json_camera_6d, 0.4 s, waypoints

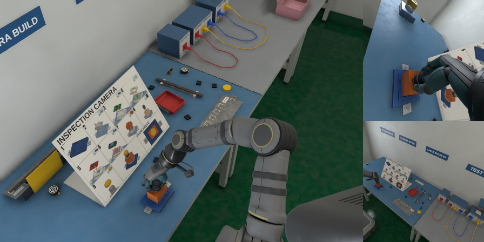R -86 219 1167, 1 66 75, -95 23 -20, 24, tips 12 17 104, 18 54 105, 4 54 105. Base. Camera 1092, 0 -67 -75
{"arm": {"position": [-0.086, 0.219, 1.167], "rotation": [0.307, 0.710, -0.634, -0.952, 0.233, -0.199], "gripper": 0.024, "thumb": [0.012, 0.017, 0.104], "index": [0.018, 0.054, 0.105], "middle": [0.004, 0.054, 0.105]}, "base": [0.000, 0.000, 0.000]}

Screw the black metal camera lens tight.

{"arm": {"position": [-0.086, 0.219, 1.168], "rotation": [-0.678, 0.549, -0.489, -0.735, -0.504, 0.454], "gripper": 0.009, "thumb": [0.016, 0.040, 0.098], "index": [0.017, 0.041, 0.101], "middle": [0.004, 0.048, 0.103]}, "base": [0.000, 0.000, 0.000]}
